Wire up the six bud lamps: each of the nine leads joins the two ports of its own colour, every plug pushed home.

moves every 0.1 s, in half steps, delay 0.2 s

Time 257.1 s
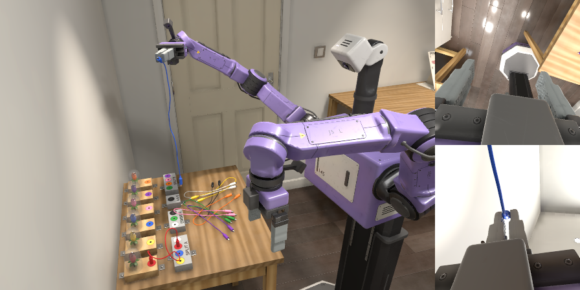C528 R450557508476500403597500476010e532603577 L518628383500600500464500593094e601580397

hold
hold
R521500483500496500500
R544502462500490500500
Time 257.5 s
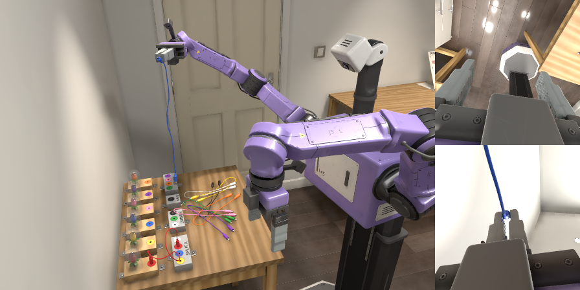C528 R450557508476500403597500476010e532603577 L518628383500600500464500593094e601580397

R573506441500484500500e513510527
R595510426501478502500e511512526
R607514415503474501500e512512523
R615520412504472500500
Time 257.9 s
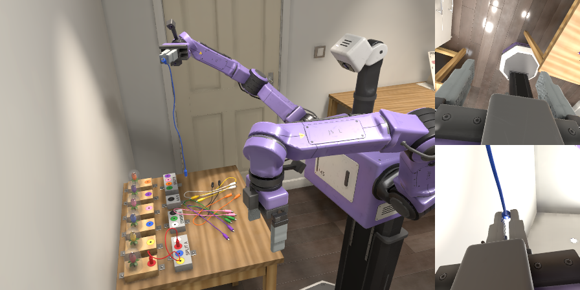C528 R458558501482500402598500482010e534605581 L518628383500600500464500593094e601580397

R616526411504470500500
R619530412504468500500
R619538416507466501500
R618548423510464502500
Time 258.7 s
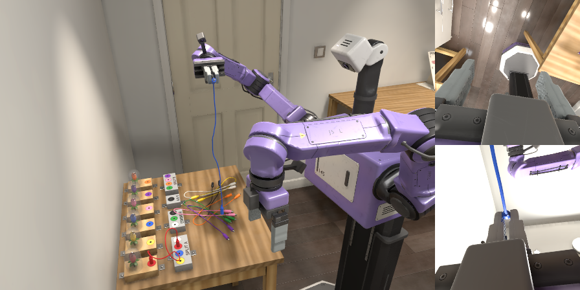C528 R497570473519508402598500519010e535606583 L518628383500600500464500593094e601580397

R553620471531454513500
R532626475536454518500
R512628479540454522500
R497630481540456527500
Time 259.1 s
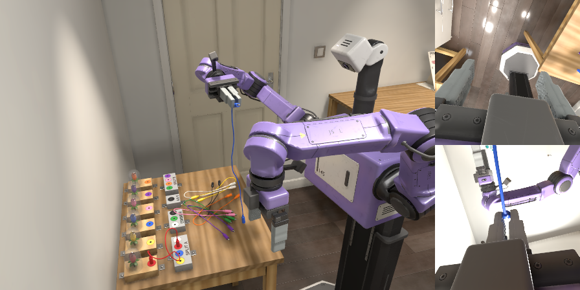C528 R510589466542525413590501544010e530606577 L518628383500600500464500593094e601580397

R483628484539456530500
R473628487538458532500e464494411
R464624487537460538500e469496406
R458620487536460540500e475498405
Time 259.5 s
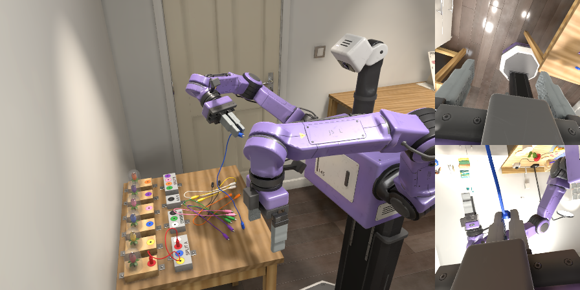C528 R509611463557551435575500566010e524604563 L518628383500600500464500593094e601580397

R453616486533460544500e481498404
R447610484532460547500e486500404
R443608484529462550500e489504411
R438604484527462554500e493508419
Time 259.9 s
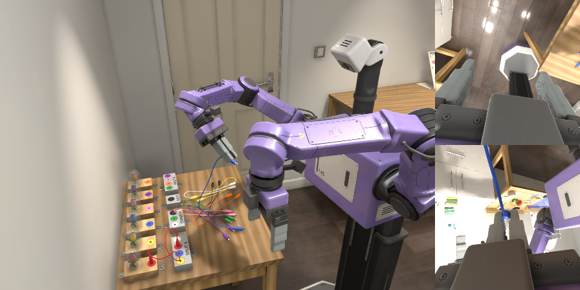C528 R502632461555575463556500583010e520604547 L518628383500600500464500593094e601580397

R434600484524462557500e497510430
R429596484522462558500e497512441
R428592485519464560500e496514455
R425590484514464560500
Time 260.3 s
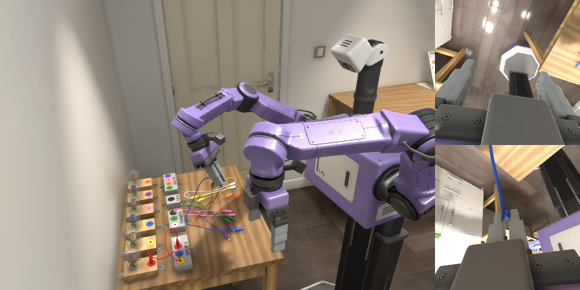C528 R491651458534593487535500594010e519606534 L518628383500600500464500593094e601580397

R423590485509464563500
R420588484507462564500
R420592486503464564500e487524504
R422596487499464561500
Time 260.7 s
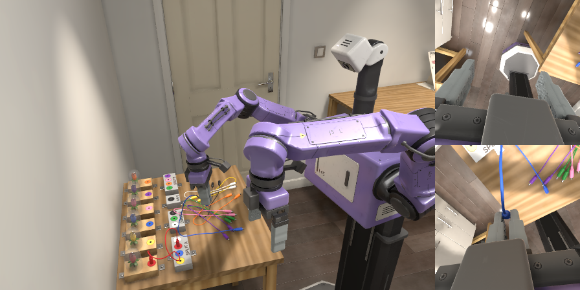C528 R478667455501600501514499599010e518609529 L518628383500600500464500593094e601580397

R423602489496466560500
R426608490495466556500e482538513
R437610491493470548500e480544510
R449608492492474538500e481548503
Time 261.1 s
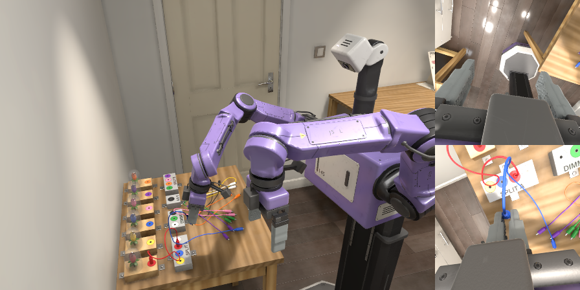C528 R465684453466594499494499600010e515614530 L518628383500600500464500593094e601580397

R466596495493482526500e485544496
R479578497495490516500e488540495
R490550498e494524496
hold
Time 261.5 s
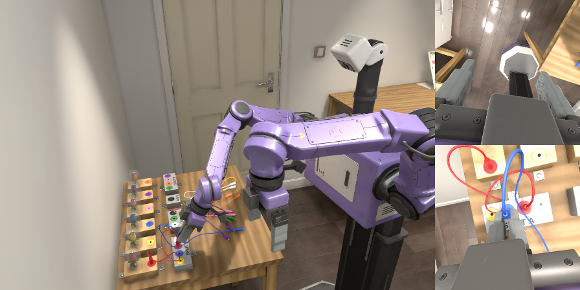C528 R456702452448585491480499598010e512622530 L518628383500600500464500593094e601580397

hold
hold
hold
R502504499
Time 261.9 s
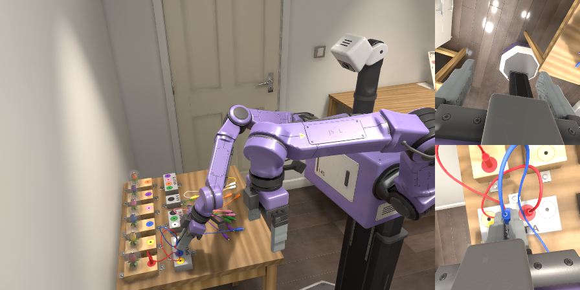C528 R455706452446583489479500598010e512624529 L518628383500600500464500593094e601580397

R501510497
R504516498
R502518499
R502522499
R500524500
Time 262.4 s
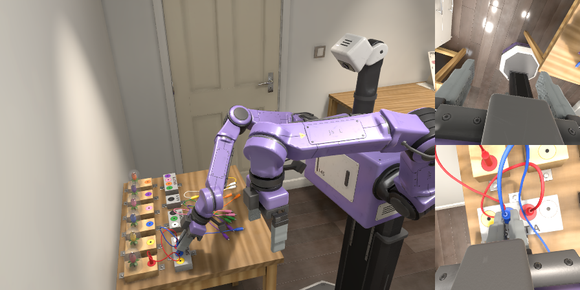C528 R456708452446583489479500598010e512624528 L518628383500600500464500593094e601580397

R500528500
R500530500
R500530500
hold
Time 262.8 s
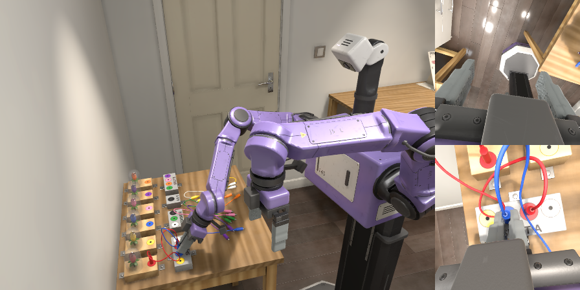C528 R456710452445582489479500598010e512625528 L519628383499600500464500593094e601579397

hold
R499510503501500497500
R499500503500500500511
hold
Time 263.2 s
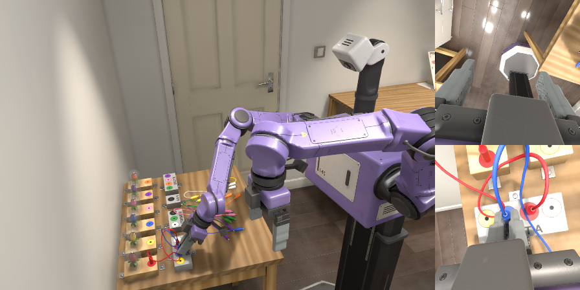C528 R456711452444582489479500598010e512626527 L519628383499600500464500593094e601579397

R498496501
hold
R503492501e498502505
R513472504501500497500e501488515
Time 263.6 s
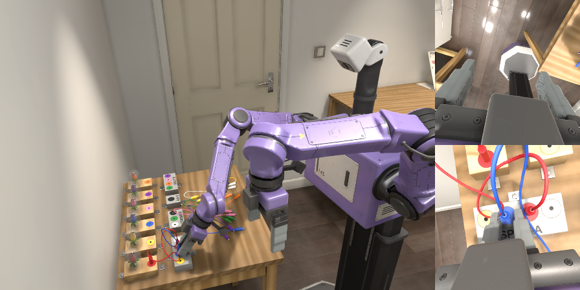C528 R455711452444582489479500598021e512625527 L518628383500600500464500593094e601580397

R525450510501500493500e504470527
R548424521504500482500e509450540
R571416534508502467500e512446550
R588426550511502450500e510458555
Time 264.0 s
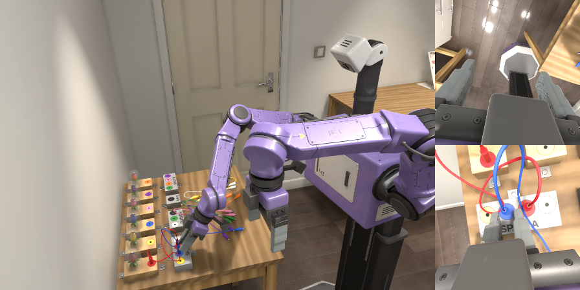C528 R459704454447584489480500598021e512621532 L518628383500600500464500593094e601580397

R597448559514502435515e506478553
R597470561516502425500e501496542
R595484560515502419500e495510527
R592496559516502416500e492522515
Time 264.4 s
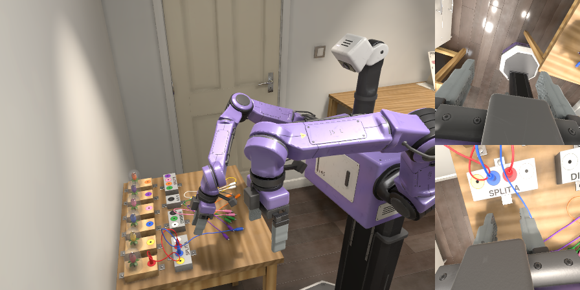C528 R473694461472596495481499598036e514616539 L519628383500600500464500593094e601580397

R589502558516502416500e491526504
R584510556516500416500e488536495
R579514555516500416500e486546489
R575524552516500416500
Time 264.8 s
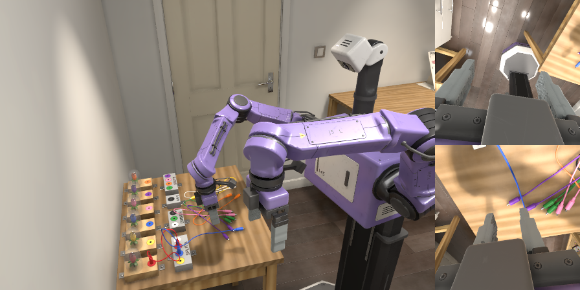C528 R490693473526597505482500598036e512619543 L518628383500600500464500593094e601580397

R571534549515502419500
R563550545514502426500
R552562537513502436500
R535568525509500451500
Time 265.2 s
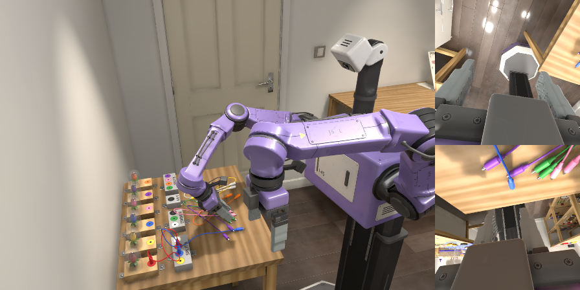C528 R502699481567573512483500598036e510629540 L518628383500600500464500593094e601580397

R521566514506500468500e496570470
R510546506
hold
hold
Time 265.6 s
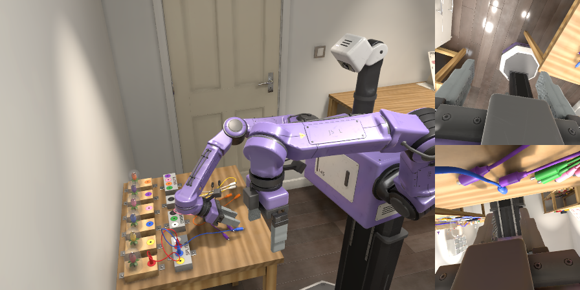C528 R507710484582555514483500599036e509641535 L518628383500600500464500593094e601580397

hold
hold
R504506500498498505488
R508516498496494511500
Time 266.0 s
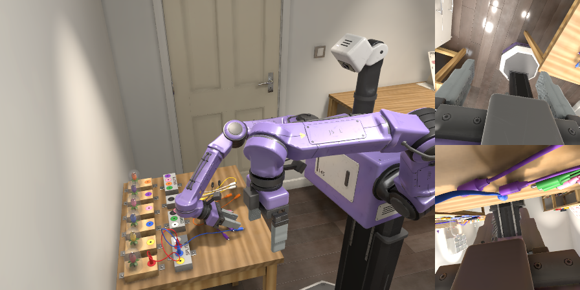C528 R507710485582555515483500599036e509641534 L518628383500600500464500593094e601580397

R511526499496492515500
R511532499496492515500
R509534500497494513500
R504530500
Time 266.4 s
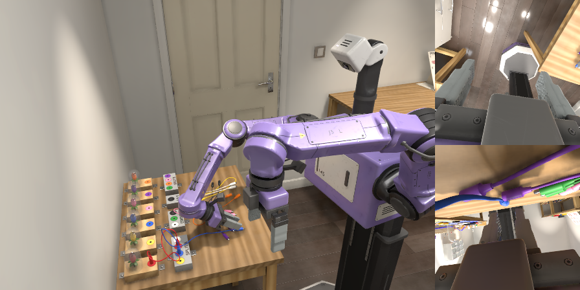C528 R509714484578561517479500598024e509641536 L518628383500600500464500593094e601580397

R503520501
hold
hold
hold
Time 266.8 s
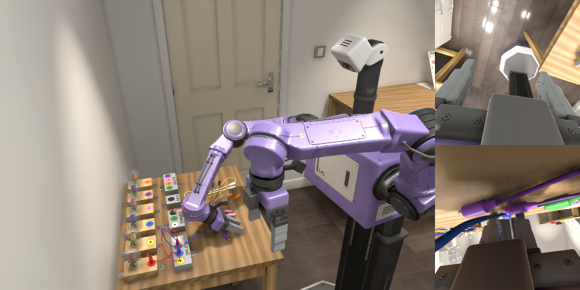C528 R509718484576563517478500597024e509642536 L518628383500600500464500593094e601580397

R500500500500500500476
hold
hold
hold
hold
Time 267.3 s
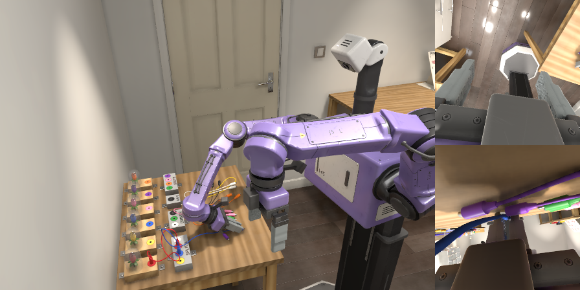C528 R509718484576563517478500597010e509642536 L518628383500600500464500593094e601580397

hold
R496476500496500511500
R487450502496500522500e502450539
R470424506490500538500e505426560
R453414510488500548500e512420568
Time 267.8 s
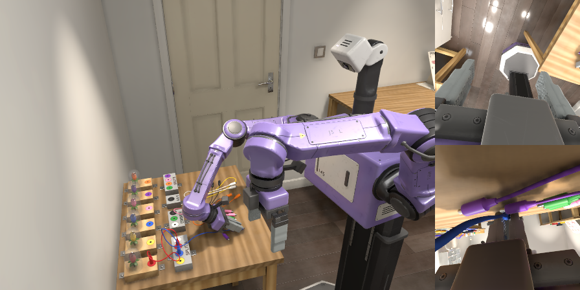C528 R508715484572567516478500597010e509638538 L518628383500600500464500593094e601580397

R435410512485500559500e519418573
R420414515486500565500e525426572
R410424516485500568500e528442573
R402432515483500569500
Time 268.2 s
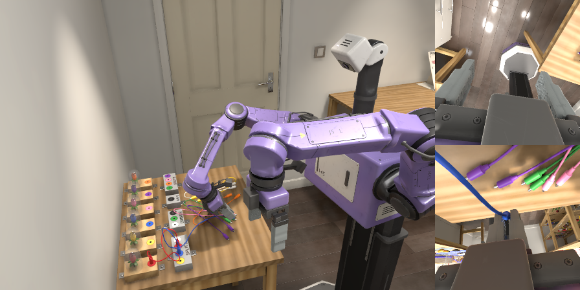C528 R500702486551585511478500597010e510628547 L518628383500600500464500593094e601580397

R394440515485500568500
R386448514486502565500
R377458512486502561500e512494534
R370468509487500555500e507502523
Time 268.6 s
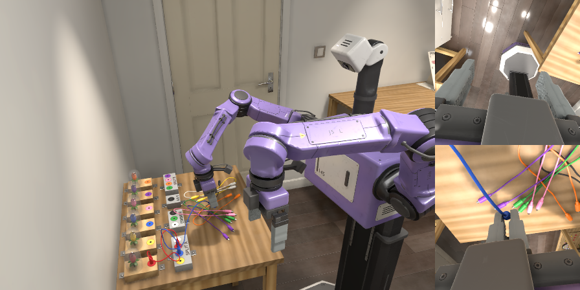C528 R481689489508600502478500598010e516618561 L518628383500600500464500593094e601580397

R362480506488500553500e499514512
R360488505490500547500e493518499
R357498504490500543500e487524488
R356508503491500540500e485526479
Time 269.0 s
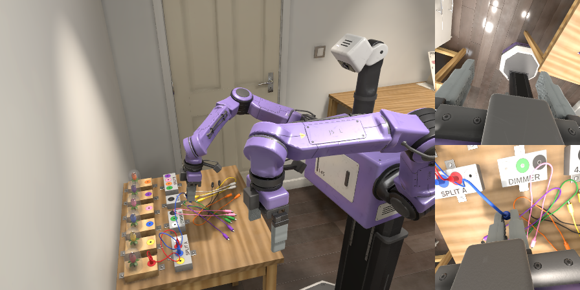C528 R458685491476597495478500598010e516619563 L518628383500600500464500593094e601580397

R360530501492500538500e481538471
R369552501493502535500e479548466
R391576501495502530500
R418592501496500522500
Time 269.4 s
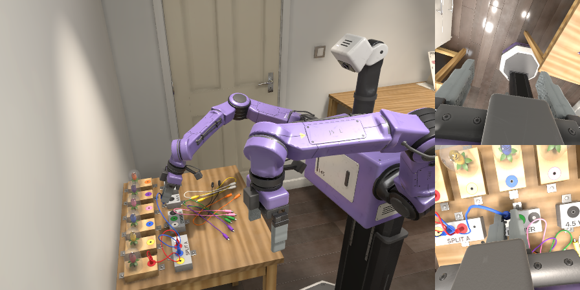C528 R433688491456589490479500598010e513625559 L518628383500600500464500593094e601580397

R451592500496500515500
R473580500
R491552500
R498528501
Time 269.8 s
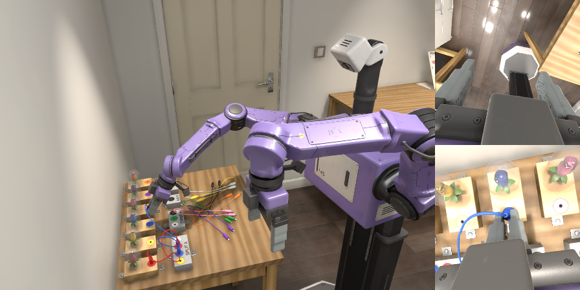C528 R422702491446584488479500598010e510633553 L518628383500600500464500593094e601580397

hold
hold
hold
hold
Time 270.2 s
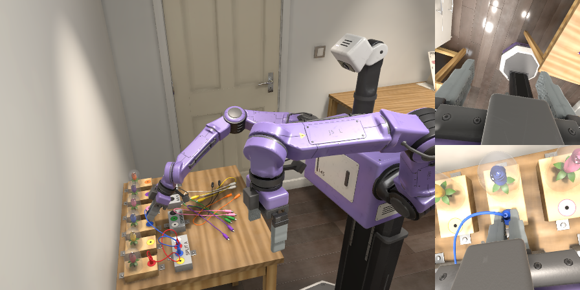C528 R422706491446583488479500598010e510634552 L518628383500600500464500593094e601580397

hold
R502508499
R502514499
R502518499
R502518499
R500520500e501514502
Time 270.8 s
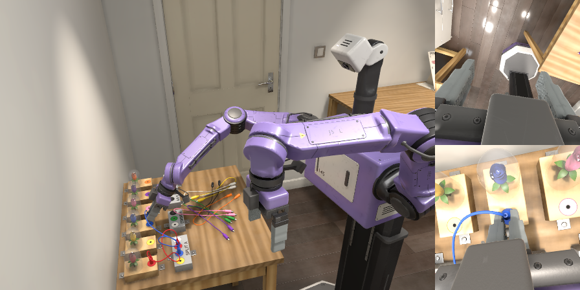C528 R422708491446584488479500598010e510635552 L518628383500600500464500593094e601580397

R500524500
R500530500
R500532500500500500500
R500530500
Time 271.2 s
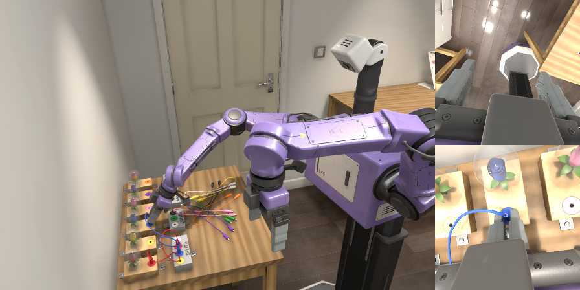C528 R422710491445583488479500598010e510637552 L519628383500600500464500593094e601580397

hold
hold
hold
R499512503501500497500
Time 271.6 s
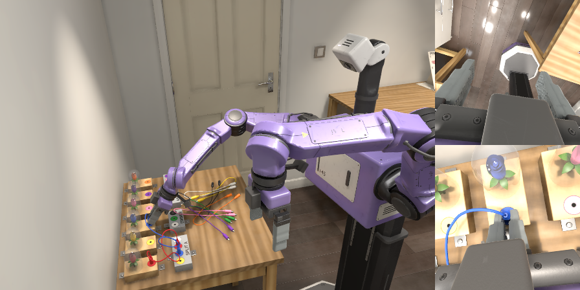C528 R422711491444582488479500598010e510637552 L519628383499600500464500593094e601580397

R499502503500500500511
R499498503
hold
hold
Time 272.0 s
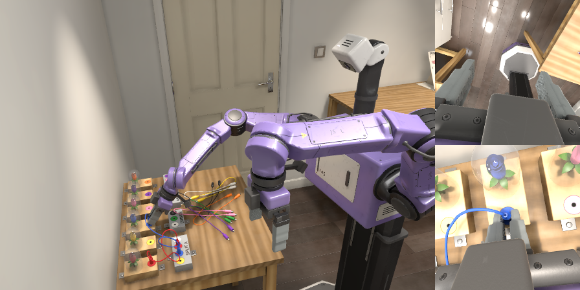C528 R422711491444582488479500598021e510636552 L519628383500600500464500593094e601580397

R503492501
R512474505501496497500
R523452511502488495500
R537436520504470489500e517474561
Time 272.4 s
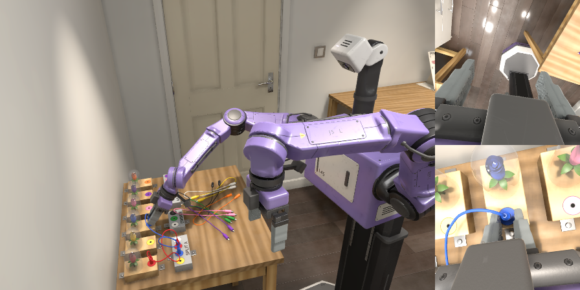C528 R422710492444582488479500598021e510635553 L519628383500600500464500593094e601580397

R546432530505452484500e520484572
R549440536510436479500e520498568
R546452539513428478515
R544468539515422477500
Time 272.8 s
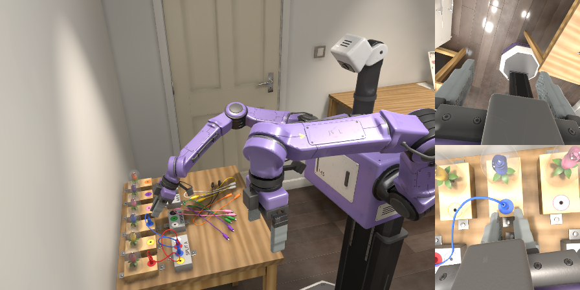C528 R428700495453586481461499592021e513632564 L518628383500600500464500593094e601580397

R538478537518422478500
R537484538521420479500
R534488537524420481500
R534492537526420485500e495506485
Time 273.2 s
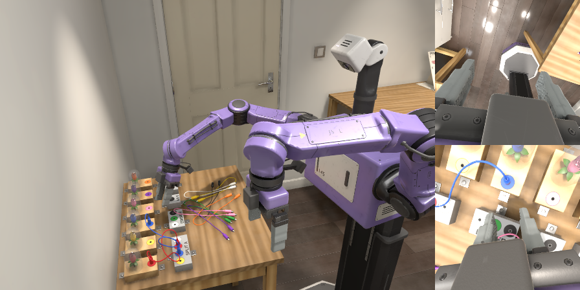C528 R435695501472592473429499570036e515632568 L518628383500600500464500593094e601580397

R531494536528422488500
R531498536530422492500
R529498537531424496500
R530498534531424500500
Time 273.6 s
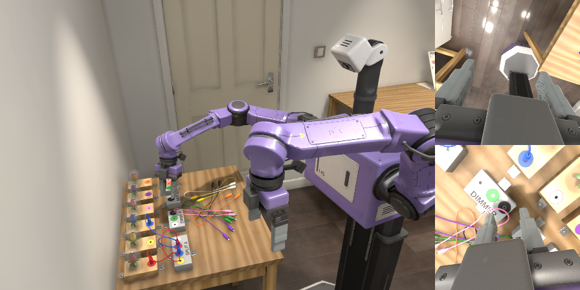C528 R441693508495598481403499525036e514633566 L518628383500600500464500593094e601580397

R530500534532424502500e502498504
R530500534532424506500e505500515
R529502532531424509500e510498524
R529502532531426513500e515496535
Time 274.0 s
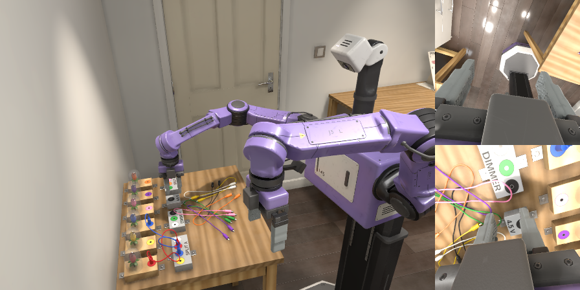C528 R447693514500600498402499479036e514632566 L518628383500600500464500593094e601580397

R529504532531426518500e521502546
R531504531529426521500e525510555
R532506529526426525500
R532508529522428527500
